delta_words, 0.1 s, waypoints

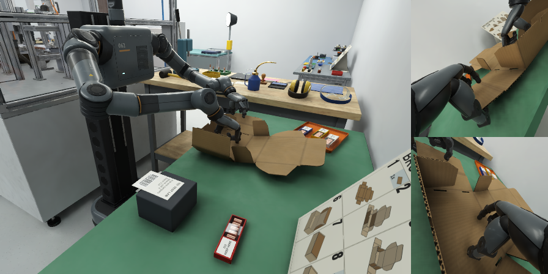R 106 430 821, 1 100 1, 99 -1 15, 46, tips 17 4 123, 27 89 124, 6 44 75, -13 40 67. L 189 412 1068, 23 91 -35, -51 42 75, 39, tips 17 -8 115, 27 -84 117, 6 -44 75, -13 -40 67. Base. Camera 1275, 1 44 90, 100 -3 0

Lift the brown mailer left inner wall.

R down 15 tipaway 0 open 1t500501500i500499499m500500500r500500500 L left 1 up 10 near 4 cw 4 close 1t500500500i500500500m500500500r500500499 B500500500
